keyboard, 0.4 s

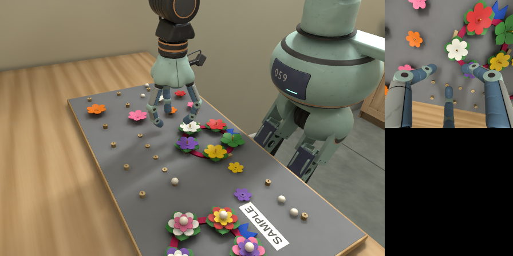R -29 361 578, 0 100 -1, 30 -1 -95, 56, tips 0 -36 147, 31 18 146, -31 18 146. Base. Camera 437, 3 56 83, 100 -5 0

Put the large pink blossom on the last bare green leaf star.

> a68 f5 w47 q10
